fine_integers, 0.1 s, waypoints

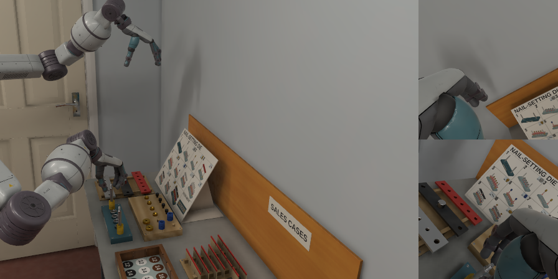R 588 -93 128, 3 0 -100, 97 25 3, 29, tips 22 33 153, 34 83 154, 9 82 154. L 800 131 588, 0 0 -100, -100 0 0, 119, tips 22 14 152, 30 -130 154, 6 -130 154. Base. Camera 236 -1608 888, 44 83 -34, 89 -45 5
58812,-9317,12776,19066,24709,337,2907,2159,3311,15347,3408,8276,15447,933,8241,15417,79999,13122,58796,-22193,22232,-34,11900,2155,1361,15192,2991,-12960,15360,582,-13012,15448,0,0,0

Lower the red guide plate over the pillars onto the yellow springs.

58846,-9183,15576,18992,24796,374,4022,2159,2611,15347,3408,8976,15447,933,8942,15417,80000,13068,58746,-22229,22201,1,11900,2155,1360,15192,2991,-12959,15360,582,-13012,15448,4,-1,3
